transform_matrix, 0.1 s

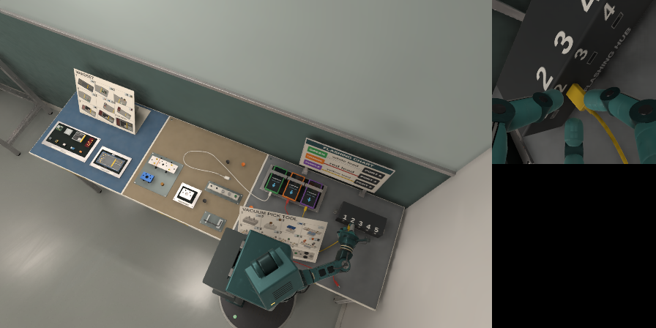R 343 441 64, 2 72 -69, 0 -69 -72, 23, tips 0 -21 153, 17 10 153, -17 10 153. Base. Camera 52 -122 1848, -18 36 -91, 92 38 -3
matrix: 1.000 -0.003 0.016 0.343 -0.014 -0.693 0.720 0.441 0.010 -0.720 -0.693 0.064; gripper: 0.023; thumb: 0.000 -0.021 0.153; index: 0.017 0.010 0.153; middle: -0.017 0.010 0.153
base: 0.000 0.000 0.000

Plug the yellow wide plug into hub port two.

matrix: 1.000 -0.003 0.016 0.343 -0.014 -0.693 0.721 0.427 0.009 -0.721 -0.693 0.076; thumb: 0.000 -0.020 0.153; index: 0.016 0.009 0.152; middle: -0.018 0.010 0.153
